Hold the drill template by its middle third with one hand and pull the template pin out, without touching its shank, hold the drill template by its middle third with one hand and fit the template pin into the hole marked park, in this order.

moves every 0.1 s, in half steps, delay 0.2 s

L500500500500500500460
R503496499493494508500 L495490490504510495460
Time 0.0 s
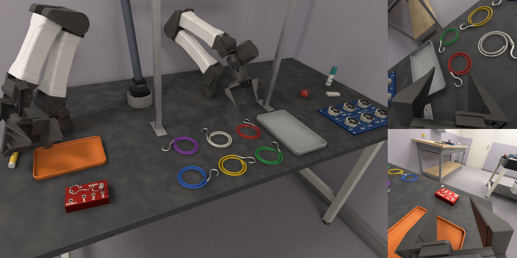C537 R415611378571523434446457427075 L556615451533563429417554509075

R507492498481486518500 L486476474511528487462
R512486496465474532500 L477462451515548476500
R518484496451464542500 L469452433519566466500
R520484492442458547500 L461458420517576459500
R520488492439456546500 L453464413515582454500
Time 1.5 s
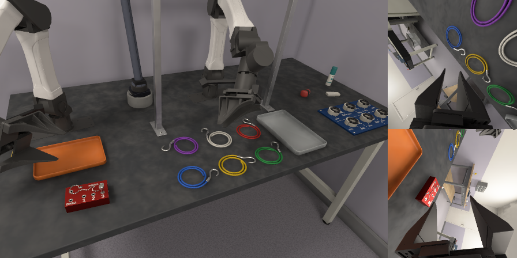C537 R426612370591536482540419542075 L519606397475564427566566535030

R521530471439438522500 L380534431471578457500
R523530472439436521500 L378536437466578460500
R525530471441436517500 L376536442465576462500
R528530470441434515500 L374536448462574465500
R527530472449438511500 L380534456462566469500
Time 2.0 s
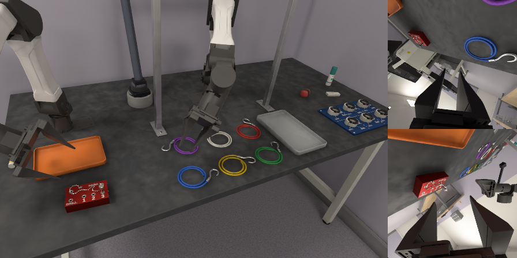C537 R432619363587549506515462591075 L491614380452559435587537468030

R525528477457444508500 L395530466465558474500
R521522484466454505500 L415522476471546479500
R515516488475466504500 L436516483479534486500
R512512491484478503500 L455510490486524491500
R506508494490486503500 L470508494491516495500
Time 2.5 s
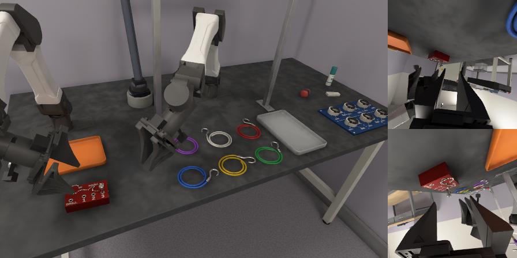C537 R437625358576560524472497596075 L467620372436554445567504426030

R503506497495492502500 L482506498
L492506499498504499500
hold
L494504500
hold
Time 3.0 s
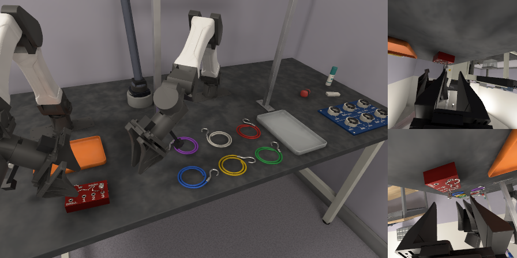C537 R438625358575561525468500595075 L465620371434553446563500423030

R504514499499496502500
R511530498495492502500
R515544499493490502500
R516550504493490502500
R515548505495492502500
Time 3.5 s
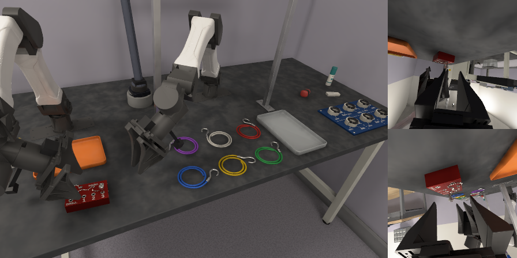C537 R440631357573563526464503593075 L465620371434553446563500423030

R512540507
R509528505
R505520504499498502500
R503514503
hold
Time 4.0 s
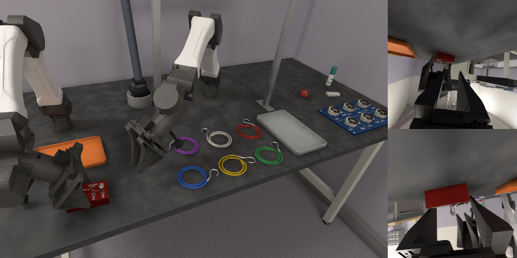C537 R443637358572564527461506592075 L465620371434553446563500423030

hold
R499506502502500501460
R499506502502500501460
R501506503502500501460
R501504503502500501490
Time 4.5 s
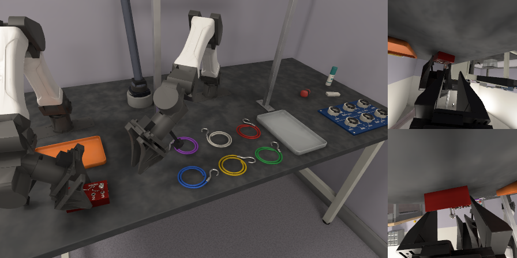C537 R442638358572564527461505592059 L465620371434553446563500423030

R501504503502498501490
R501504503500500500490
hold
hold
R501506504502498501500
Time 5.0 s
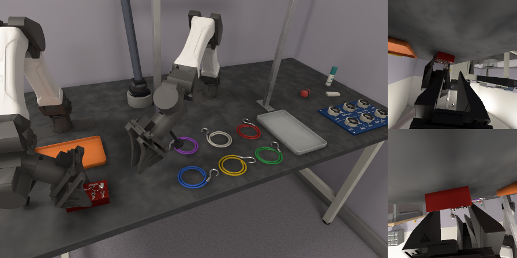C537 R443638358572564526461506592059 L465620371434553446563500423030

hold
hold
R508488501499498496500 L490500498500510500500
R518474502499496491500 L484494498497520501500
R529468508499490491500 L477488498497530503500
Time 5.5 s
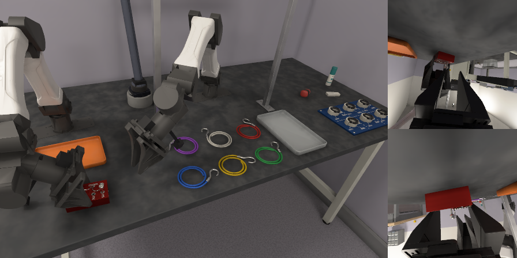C537 R443638358572564527461506592059 L465620371433553447562500422030

R538464514499484491500 L479488499497534503500
R541470517497480490500 L484490496497530503500
R540478519497480490500 L491492497497522503500
R534484517499484491500 L494496498499514502500
R529488513501488492500 L496500499500510500500
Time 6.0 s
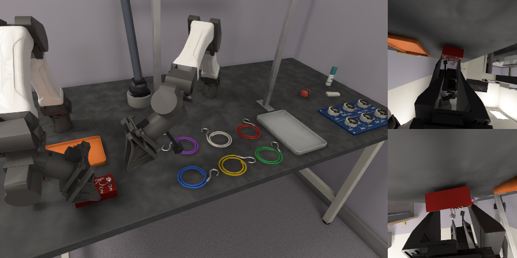C537 R448637363567564537447506585059 L460616370421549464540498409030

R519496507502494494500
R509502503501496498500
R499514504501496504500
R492524504501494509500
R492526505
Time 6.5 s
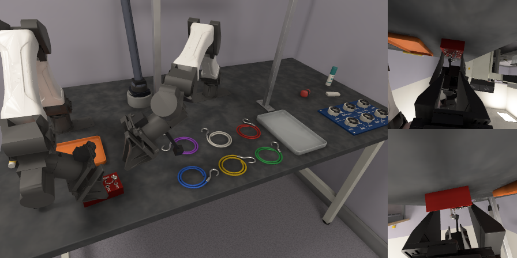C537 R450638364565564540444505583059 L459616370420549466538497407030

R492526505501496509500
hold
hold
L486518493502502501500
L470532489504504501500
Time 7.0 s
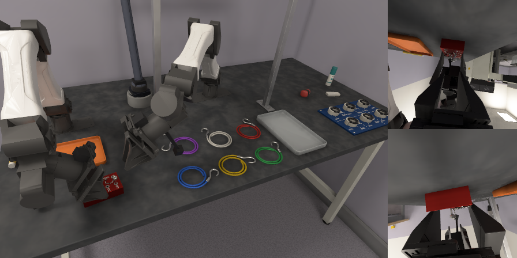C537 R450638364565564541443505582059 L459616370420549466538497407030

L465542485504504501500
L464542487504504501500
L466536488
L472530490
L479520492
